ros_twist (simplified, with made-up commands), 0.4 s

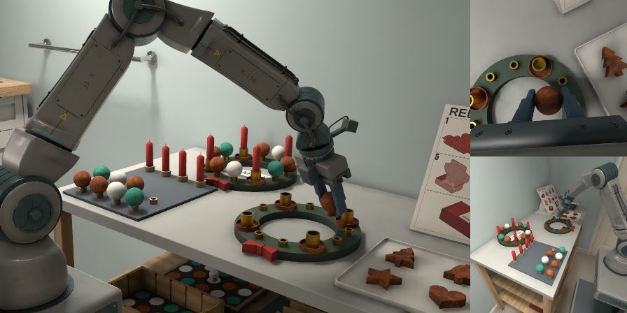R 559 -339 82, 36 -16 -92, -39 -92 1, 42. Base. Camera -449 -787 491, 79 55 -28, 58 -82 3

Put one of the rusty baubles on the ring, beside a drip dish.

twist: {linear: {x: 0.018, y: -0.074, z: -0.033}, angular: {x: 0.01, y: 0.01, z: 0.06}}
gripper: {position: 0.038}
cmd_vel: {linear: {x: 0.000, y: 0.000}, angular: {z: 0.000}}
